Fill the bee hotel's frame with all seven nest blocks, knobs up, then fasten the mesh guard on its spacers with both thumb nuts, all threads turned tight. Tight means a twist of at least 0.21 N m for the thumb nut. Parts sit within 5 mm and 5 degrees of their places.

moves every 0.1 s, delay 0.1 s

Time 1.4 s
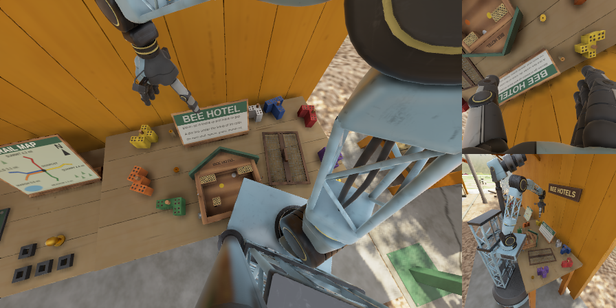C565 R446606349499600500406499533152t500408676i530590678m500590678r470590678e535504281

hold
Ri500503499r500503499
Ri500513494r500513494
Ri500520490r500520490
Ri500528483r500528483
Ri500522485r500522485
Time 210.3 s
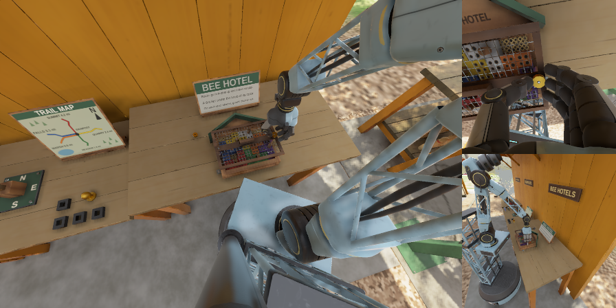C565 R551653347505600500600495499022t500477676i530518677m500522678r470519677e555499268

R502500501500545500500
R502500501500545500500
R502500500500546499500r500501500
R502500500500546499500t500505498
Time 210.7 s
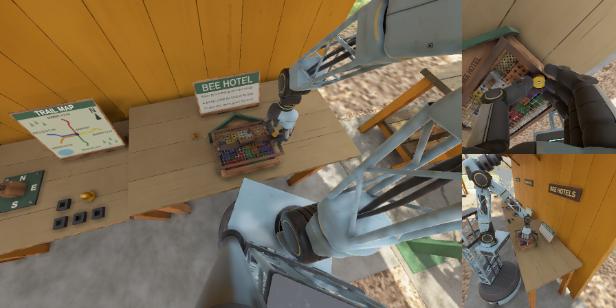C565 R551653347503600497573496431022t500477676i530518677m500522678r470520677e554499270

R502500500500543500500t500502499m500499500r500501500
R502500500500536500500t500499500m500501500r500499500
R502499499500512500500i500501500r500501500
R501499499500485500500t500499500i500502500m500501500
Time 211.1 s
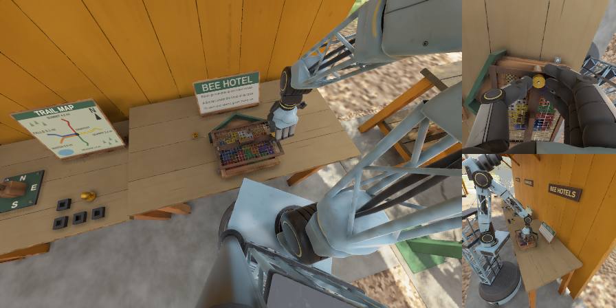C565 R551653347501600496536496407024t500475676i530518677m500523678r470520677e554499271

R501498500500466500500t500499500m500501500r500502500
R500498500500457500500t500498500i500503500m500503500r500503500
R500498500500454500500t500494499i500507500m500506500r500506500
R500499500500455500500t500491500i500510501m500508500r500508501
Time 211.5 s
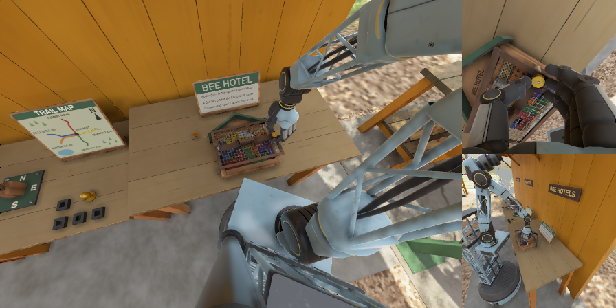C565 R552652347503600497575496435028t500473676i530520677m500524678r470522677e554499270

R500499500500456500500t500493500m500505500
R500498500500457500500t500497500i500506501
R501498500500458500500r500502500
R500499500500458500500
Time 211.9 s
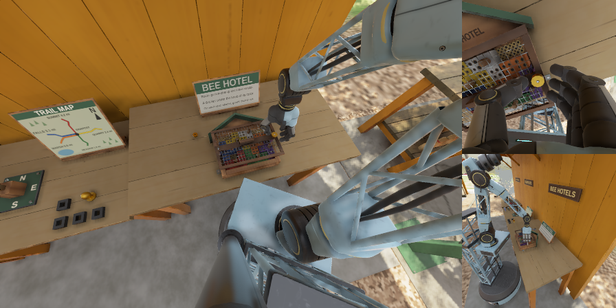C565 R552651347505600500600495494040t500467676i530529678m500530678r470529678e555498268

R500499500500459500500r500501500
R500499500500460500500
R500500500500461501500
R500501500500461501500
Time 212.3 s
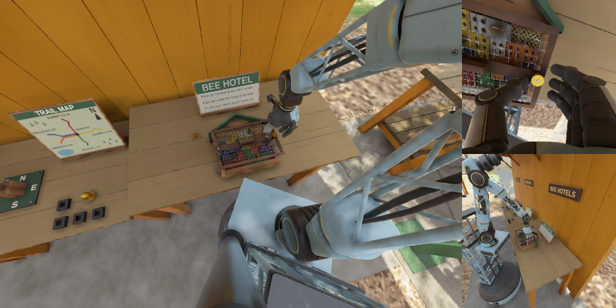C565 R552651347504600503582495558040t500467676i530530678m500530678r470530678e556498266

R500500500500462500500
R500499499500462500500
R500500500500462500500
R501500500500463500500
